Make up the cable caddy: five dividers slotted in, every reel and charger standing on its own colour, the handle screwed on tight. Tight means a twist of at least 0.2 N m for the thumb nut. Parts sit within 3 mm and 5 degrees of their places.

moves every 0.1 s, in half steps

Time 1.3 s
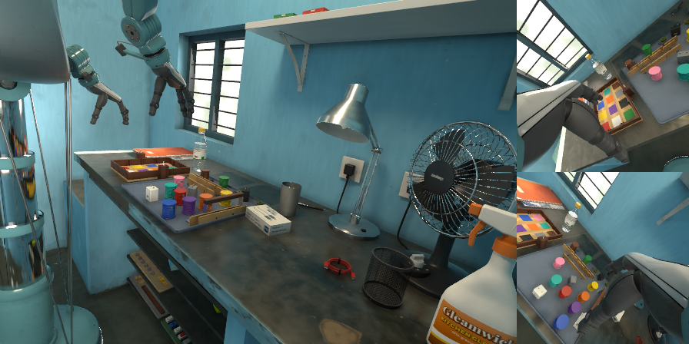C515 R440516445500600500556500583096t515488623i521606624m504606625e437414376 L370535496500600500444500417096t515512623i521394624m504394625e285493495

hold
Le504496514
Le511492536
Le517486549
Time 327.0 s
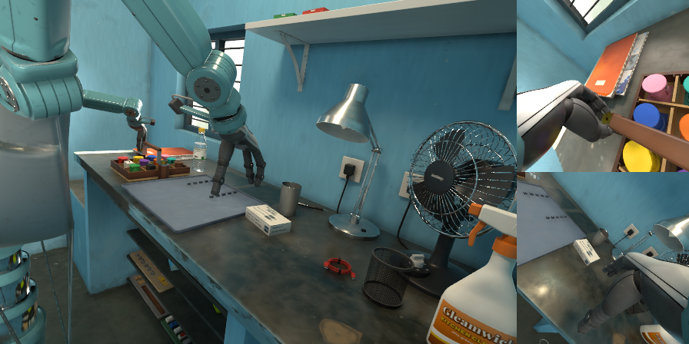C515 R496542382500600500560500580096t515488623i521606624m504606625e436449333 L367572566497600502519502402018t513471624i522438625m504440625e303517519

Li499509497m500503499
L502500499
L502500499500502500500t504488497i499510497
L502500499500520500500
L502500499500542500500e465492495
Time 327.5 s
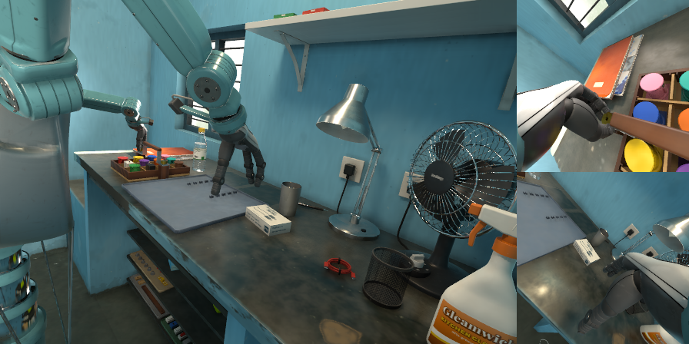C515 R496542382500600500560500580096t515488623i521606624m504606625e436449333 L367572566497600502509502400018t514471624i521437625m504440625e302517519

L502500499500572500500
L502502499500596500500t503490498i499509497m500502499
L502500499500602500500t503492498i499508497m500501499e434488483
L502502499497596499500t503491498i499509497e456480489
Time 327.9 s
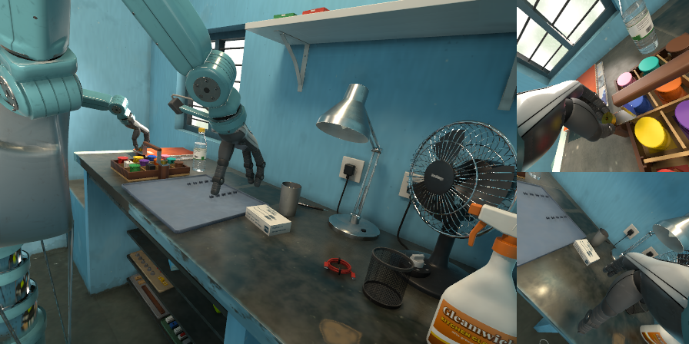C515 R496542382500600500560500580096t515488623i521606624m504606625e437448333 L367572566498600503446502416018t514471624i521437625m504440625e289515517

L502502499497590499500t502490497i500510497m500502499
L502500499499582498500t502489497
L502500499502578499500
L502500499502576499500
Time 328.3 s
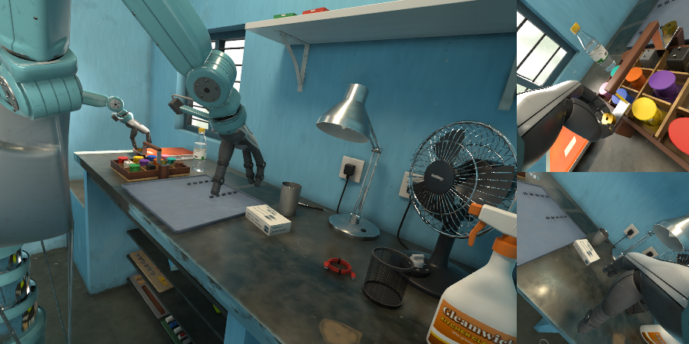C515 R496542382500600500560500580096t515488623i521606624m504606625e436448333 L368572566501600503408502461018t514472624i522437625m504441625e286514516

L502500499500578500500
L502500499500580500500e553530512
L501500497500562500500
L501500497499530498500
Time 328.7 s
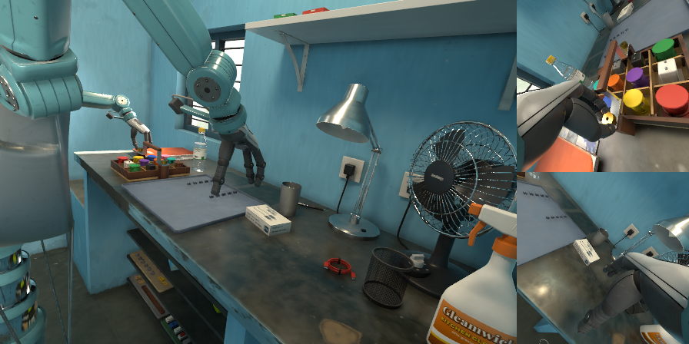C515 R496542382500600500560500580096t515488623i521606624m504606625e436448333 L368571566503600502400503508018t515472624i522438625m504441625e295518518

L501500497500508500500
hold
Lt501489498m500501500
L501500497500488500500t501495499i499504499
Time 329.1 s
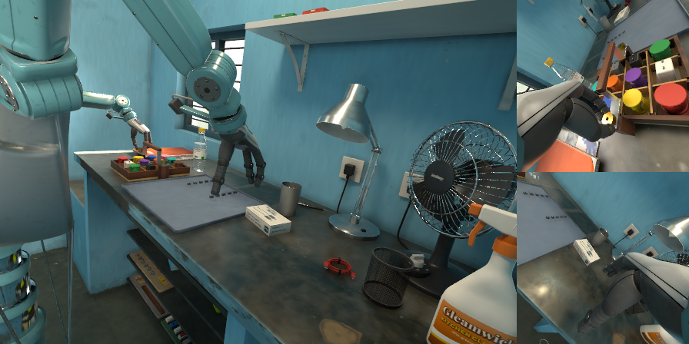C515 R496542382500600500560500580096t515488623i521606624m504606625e437448333 L368571566503600502400503508018t514472624i522438625m504441625e295519518

L499502498500466500500t501500500i500499500m500500499
L497502499499446503500t501500500m500499500
L497502499499432503500t501501500i500498500m500498500
L499502498498424501500t501502500i500498500m500498500
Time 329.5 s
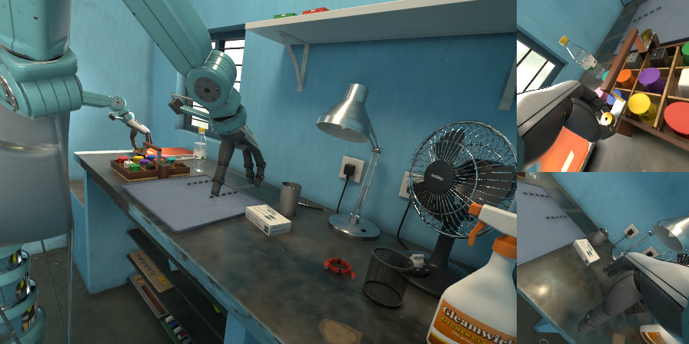C515 R496542382500600500560500580096t515488623i521606624m504606625e437448333 L368572566500600502405501467023t514474624i521435625m504438625e288517516

L499500498499420498500i500498500m500498500
L499500498500420500500i500498500e492506497
L502500499499418498500t500499500e508530499
L503500501497406499500m500500499e527542501
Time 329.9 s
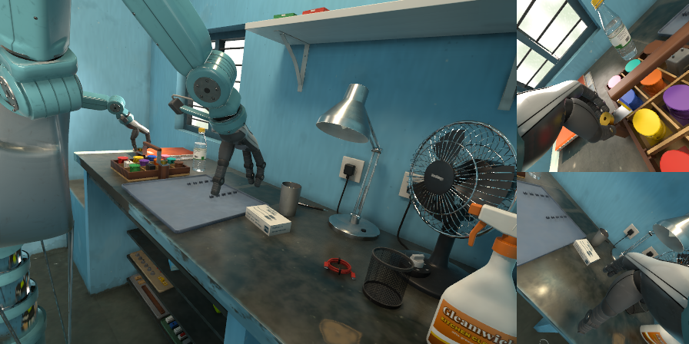C515 R496542382500600500560500580096t515488623i521606624m504606625e436448333 L368572565500600501440501420025t515475624i521433625m504436625e286518515

L503500501497394499500m500501499
L503500501499386498500
L502500499500390500500
L502500499500428500500e561506510
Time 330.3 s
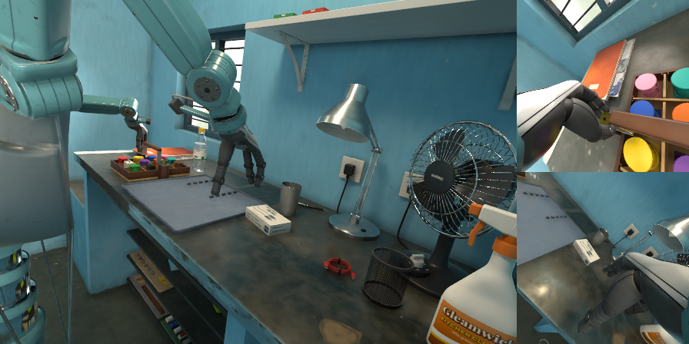C515 R496542382500600500560500580096t515488623i521606624m504606625e437448333 L368572565501600500513500401025t515474624i521433625m504436625e299525517

L502500499501470502500
L499500498m501502499
hold
Lt501497500i500502500m501500500
L499500498t501495500i500505500m500499500
